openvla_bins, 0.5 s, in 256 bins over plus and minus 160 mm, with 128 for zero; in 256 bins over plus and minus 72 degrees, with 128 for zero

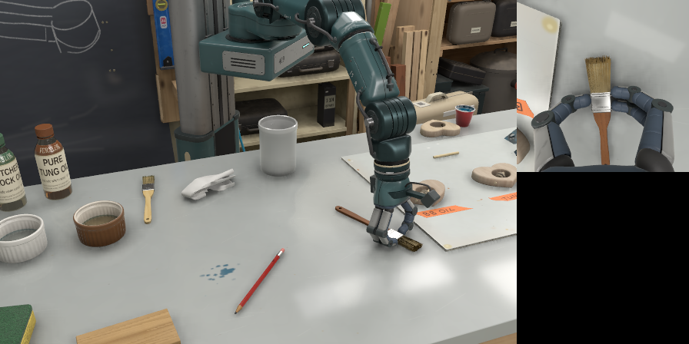R 245 123 933, 13 93 34, -76 31 -57, 23, tips 0 -21 108, 10 16 109, -10 16 107. Camera 548, -2 -88 -47

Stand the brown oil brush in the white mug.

128 124 125 128 128 128 17 128 129 128 128 127 128 128 127 128
